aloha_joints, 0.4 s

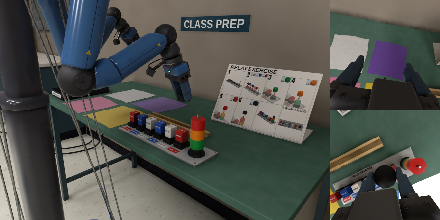R joints 6 -24 140 -3 -96 9, 342 -254 205, 33 -9 -94, -26 -96 0, 49. L joints 8 5 130 6 -94 -6, 546 260 331, 67 0 -74, -1 -100 0, 94. Torso joints 830. Base. Camera -319 -835 436, 66 68 -31, 72 -70 1
[0.142, 0.096, 2.270, 0.099, -1.638, -0.109, 1.00, 0.101, -0.416, 2.444, -0.056, -1.679, 0.152, 0.53, 0.830, 0.000, 0.000, 0.000]

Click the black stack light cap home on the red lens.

[0.151, 0.097, 2.266, 0.107, -1.636, -0.114, 1.00, 0.086, -0.415, 2.445, -0.064, -1.682, 0.164, 0.51, 0.830, -0.018, -0.064, 0.000]
